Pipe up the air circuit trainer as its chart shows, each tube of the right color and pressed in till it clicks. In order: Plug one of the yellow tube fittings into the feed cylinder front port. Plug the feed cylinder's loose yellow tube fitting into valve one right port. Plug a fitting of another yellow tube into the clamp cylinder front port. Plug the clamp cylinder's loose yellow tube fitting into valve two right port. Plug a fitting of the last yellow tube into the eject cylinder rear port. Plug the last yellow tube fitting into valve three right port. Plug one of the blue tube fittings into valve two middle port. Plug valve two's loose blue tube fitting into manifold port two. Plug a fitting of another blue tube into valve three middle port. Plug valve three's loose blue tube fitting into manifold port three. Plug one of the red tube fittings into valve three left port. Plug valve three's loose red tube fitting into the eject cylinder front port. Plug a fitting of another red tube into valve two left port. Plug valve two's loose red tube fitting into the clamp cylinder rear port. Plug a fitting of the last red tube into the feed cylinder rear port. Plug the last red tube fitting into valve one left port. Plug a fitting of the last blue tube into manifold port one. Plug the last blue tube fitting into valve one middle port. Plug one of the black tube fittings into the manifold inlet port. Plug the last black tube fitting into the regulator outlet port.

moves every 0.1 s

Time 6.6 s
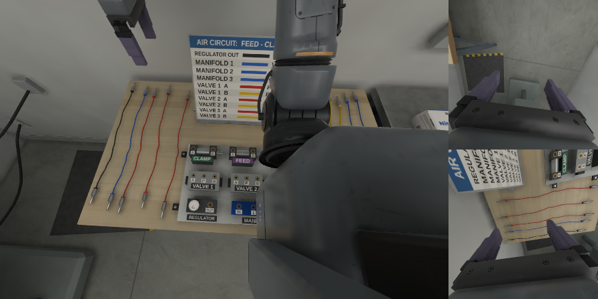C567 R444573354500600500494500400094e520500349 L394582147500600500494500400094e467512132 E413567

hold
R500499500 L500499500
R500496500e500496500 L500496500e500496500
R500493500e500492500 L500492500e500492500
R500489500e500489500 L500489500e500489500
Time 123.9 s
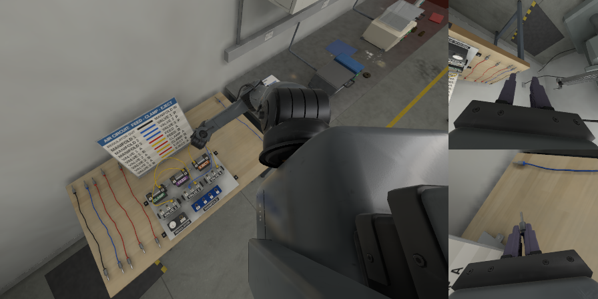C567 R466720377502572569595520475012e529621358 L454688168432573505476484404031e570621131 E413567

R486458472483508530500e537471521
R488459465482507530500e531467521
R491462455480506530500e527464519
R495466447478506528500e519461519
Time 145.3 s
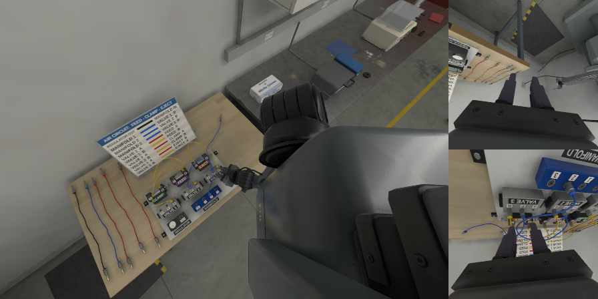C567 R489706304445576534448500415031e570628334 L454688168432573505476484404031e570621131 E413567

R499471502502485490500
R500473510506478486500
R501478520511474483500
R504487530515474483500
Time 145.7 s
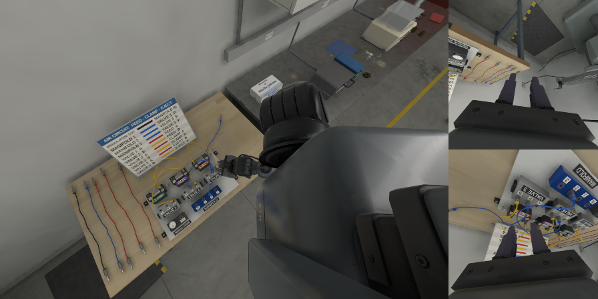C567 R489695310453584526481519404031e568618348 L454688168432573505476484404031e570621131 E413567

R505496536517475483500
R506504542519477482500
R506509546520478482500
R506514549521479481500
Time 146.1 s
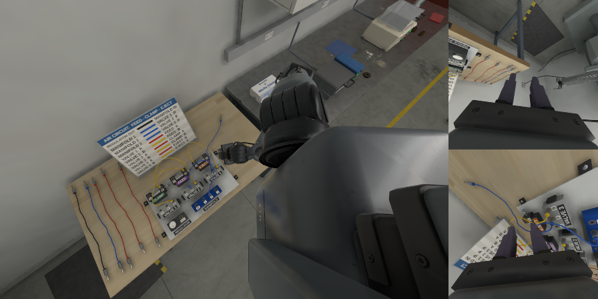C567 R492697329466587536524545414031e559607362 L454688168432573505476484404031e570621131 E413567

R505516552521480481500
R505519552521481480500
R504520553520482478500
R503522552519482477500
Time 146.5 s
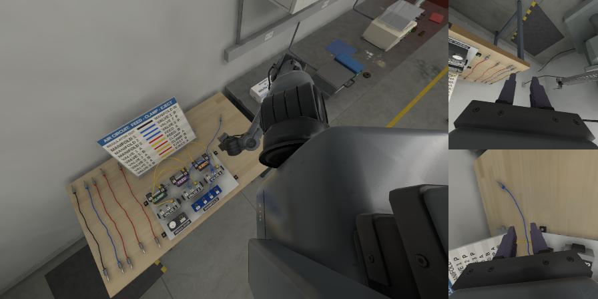C567 R494706353480581555562554443031e552603367 L454688168432573505476484404031e570621131 E413567

R502522553518482476500
R500522551516483475500
R498521550514483474500
R496521547511482473500
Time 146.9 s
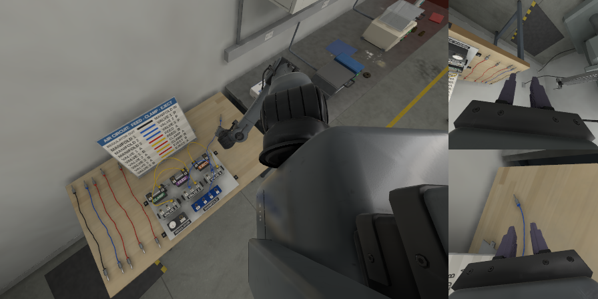C567 R494715376493572570591533475031e548606366 L454688168432573505476484404031e570621131 E413567

R494519544508482472500
R493515535505484475500
R493512526502487481500
R496513516500493489500
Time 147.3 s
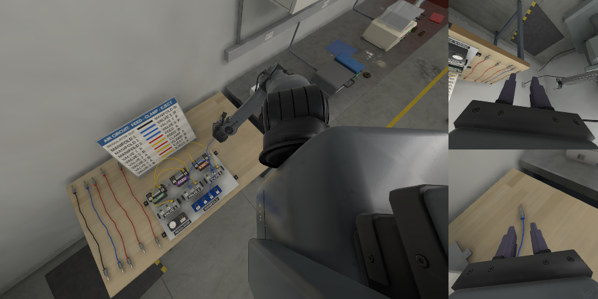C567 R491722390500568573600502498031e543611364 L454688168432573505476484404031e570621131 E413567

R498513509
R499510503
R499506502
hold
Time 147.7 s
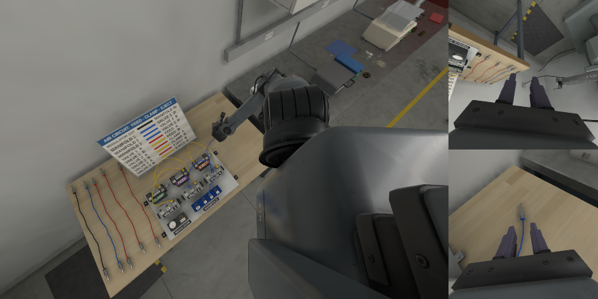C567 R491726392501568573600500498031e542614362 L454688168432573505476484404031e570621131 E413567

hold
R500500500
hold
R500501503501500500500
R500508518508501500500
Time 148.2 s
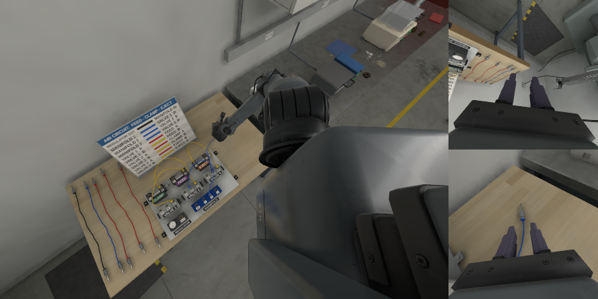C567 R491726393501567574600500498031e541615362 L454688168432573505476484404031e570621131 E413567

R500516533514501499500
R498519530510500500500
R498518521504500500500
R501513512
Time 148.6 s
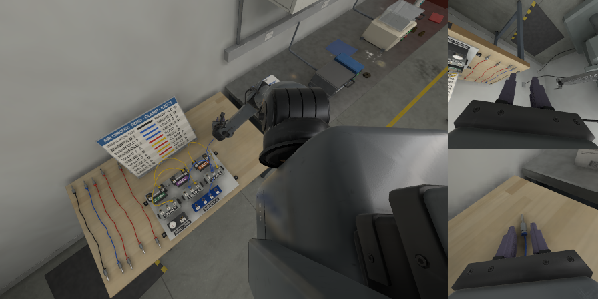C567 R490734404502557582600500497031e533623356 L454688168432573505476484404031e570621131 E413567

R500509504
R500504501
hold
R500500501500500500469
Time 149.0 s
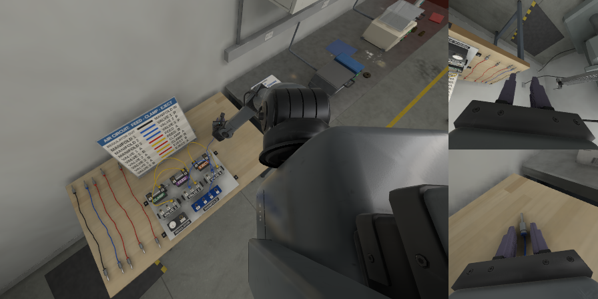C567 R491736405502557582600500497031e531625354 L454688168432573505476484404031e570621131 E413567

hold
hold
hold
hold
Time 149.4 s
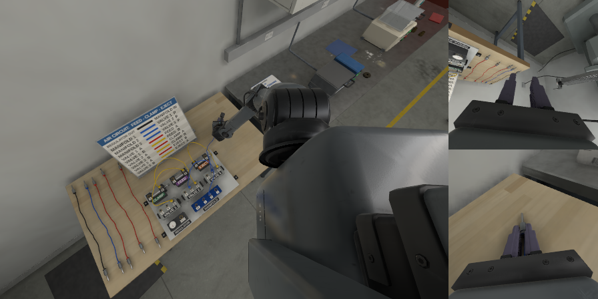C567 R490736406502557582600500497012e531625354 L454688168432573505476484404031e570621131 E413567

hold
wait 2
R501488500
R501476498499500502500
R499471488498501508500
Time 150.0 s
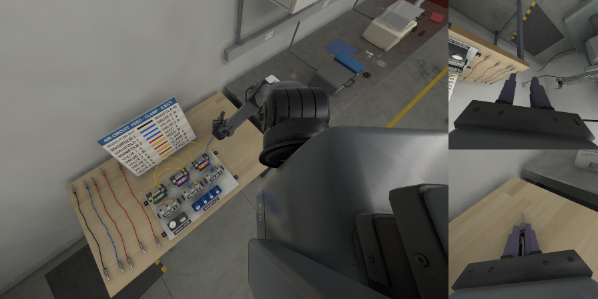C567 R491731405502558582600501497012e534620358 L454688168432573505476484404031e570621131 E413567

R498472473496503515500
R498471459492506521500
R498468451489508525500
R497468446486509526500
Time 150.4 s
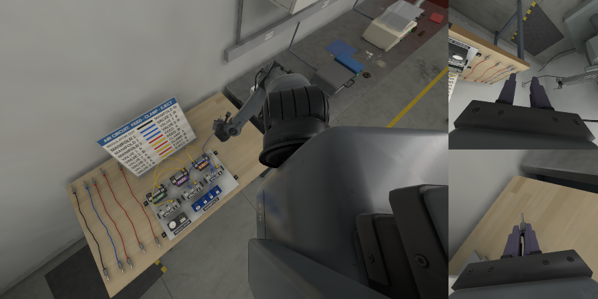C567 R490717389490565575595529488012e542608366 L454688168432573505476484404031e570621131 E413567

R498470442483510526500
R498473441481511526500
R498475440479512525500e511485504
R498476438478513524500
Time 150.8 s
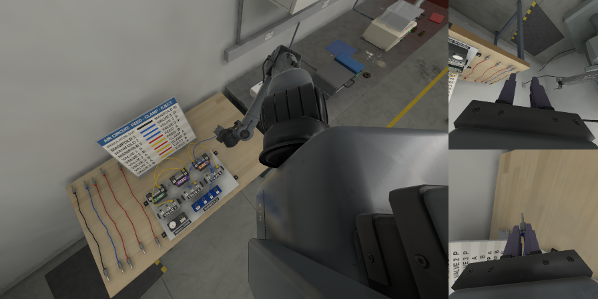C567 R488705363473577558574555461012e547598370 L454688168432573505476484404031e570621131 E413567

R499478437477513524500
R499480437476514523500
R498482436475515522500
R498484435475516520500
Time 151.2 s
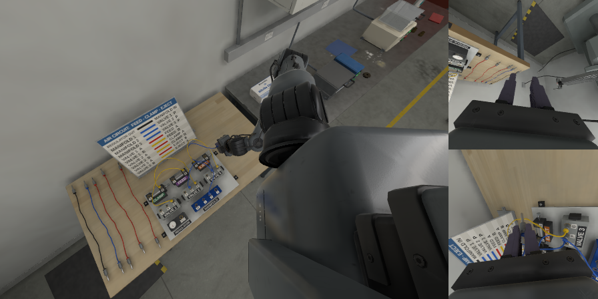C567 R488696336456582537543555428012e554601367 L454688168432573505476484404031e570621131 E413567

R499487434475518519500
R499490434474519517500
R500494435475520515500
R500501436476523512500e526538449
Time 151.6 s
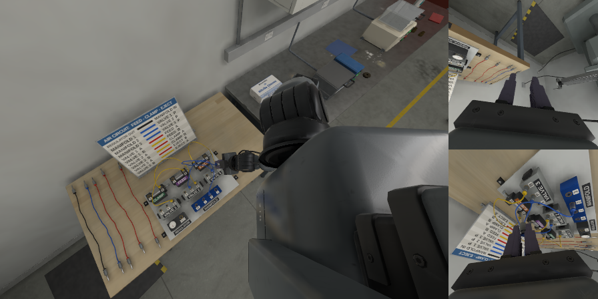C567 R487691307443579521506529405012e567614352 L454688168432573505476484404031e570621131 E413567

R500508438478525508500e521540442
R500514449483524503500
R501520463488520498500e514526439
R501531480494511497500e510514459
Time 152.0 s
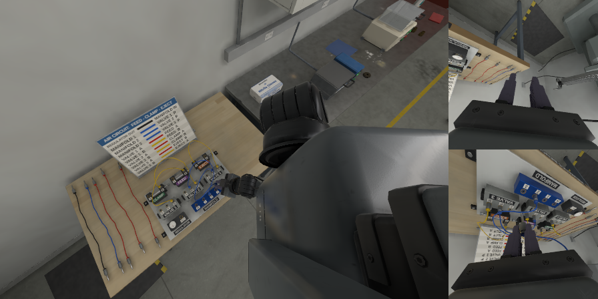C567 R487697285445581520470503405012e575630325 L454688168432573505476484404031e570621131 E413567

R501538494
R499532503500500500500
R496521505
R495512504
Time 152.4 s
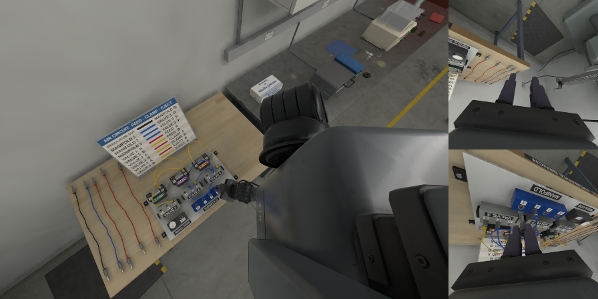C567 R486710284447582521467502406012e573632321 L454688168432573505476484404031e570621131 E413567

R495506503
R497503502
hold
hold
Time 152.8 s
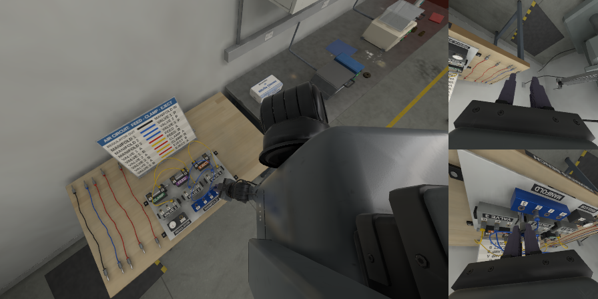C567 R485712285447582520467502406012e572633322 L454688168432573505476484404031e570621131 E413567

hold
hold
R501503500
R501507500
R500507500
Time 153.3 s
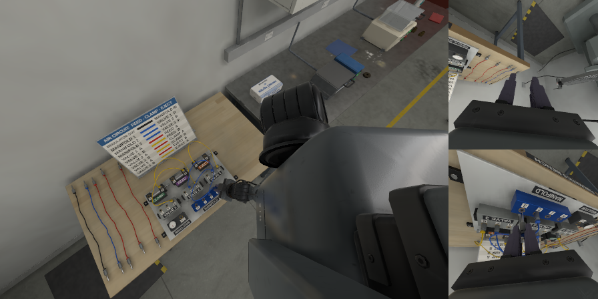C567 R485714285447582521467502406012e572633322 L454688168432573505476484404031e570621131 E413567

R499506500
R500507500
R500507500
R500504500
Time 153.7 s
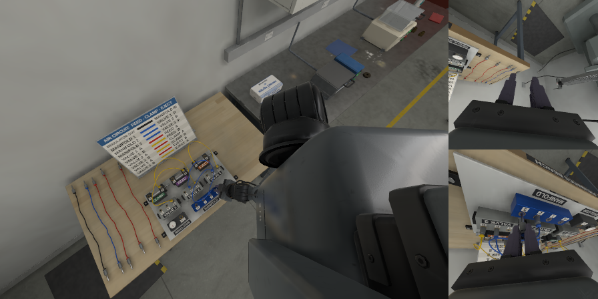C567 R485717285447582520467502406012e571633321 L454688168432573505476484404031e570621131 E413567

R500501500499500500500
hold
hold
R500510500
